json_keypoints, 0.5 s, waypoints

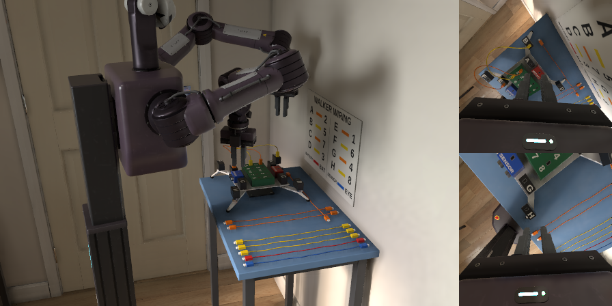R 346 38 187, 2 3 -100, 77 -63 -1, 19. L 598 213 278, 0 1 -100, 63 -78 0, 19. Base. Camera -182 -1215 789, 34 86 -38, 93 -37 -2
{"right": {"points": [343.2, 33.7, 307.4, 330.7, 50.1, 187.6, 360.8, 25.5, 187.4]}, "left": {"points": [597.7, 212.0, 398.2, 610.3, 197.6, 278.2, 585.8, 227.7, 278.3]}, "base": [0.0, 0.0, 0.000]}

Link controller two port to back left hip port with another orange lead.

{"right": {"points": [355.6, -2.4, 255.8, 310.8, -3.0, 142.8, 328.2, -37.8, 142.8]}, "left": {"points": [548.9, 164.1, 385.4, 580.6, 149.6, 269.0, 573.8, 187.8, 268.8]}}
